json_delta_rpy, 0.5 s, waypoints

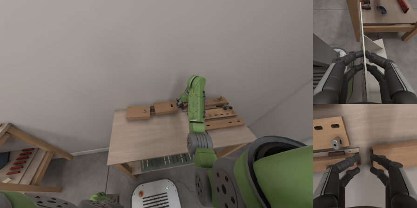R 582 -299 961, 25 2 -97, 10 99 5, 25, tips 19 -21 147, 18 20 147, -18 21 147, -18 -21 147. L -34 345 522, -70 3 -71, 6 100 -2, 0, tips 19 3 145, 18 -9 145, -18 -9 145, -18 4 145. Base. Camera 109 -13 1554, 65 -11 -75, -17 -98 0

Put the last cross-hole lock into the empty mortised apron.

{"right": {"position": {"x": -25.2, "y": -79.1, "z": -17.6}, "rotation": {"roll": -2.5, "pitch": 0.0, "yaw": -0.2}, "thumb": {"thumb_x": 0.0, "thumb_y": -0.1, "thumb_z": 0.0}, "index": {"index_x": 0.0, "index_y": 0.1, "index_z": 0.0}, "middle": {"middle_x": 0.0, "middle_y": 0.1, "middle_z": 0.0}, "ring": {"ring_x": 0.0, "ring_y": -0.1, "ring_z": 0.0}}, "left": {"position": {"x": 0.3, "y": 0.0, "z": 0.6}, "thumb": {"thumb_x": -0.4, "thumb_y": -26.0, "thumb_z": -17.0}, "index": {"index_x": 0.0, "index_y": 37.1, "index_z": -27.5}, "middle": {"middle_x": 0.0, "middle_y": 37.1, "middle_z": -26.1}, "ring": {"ring_x": 0.0, "ring_y": -31.9, "ring_z": -22.0}}, "base": {"forward": 0.0, "left": 0.1, "turn_left": 0.0}}
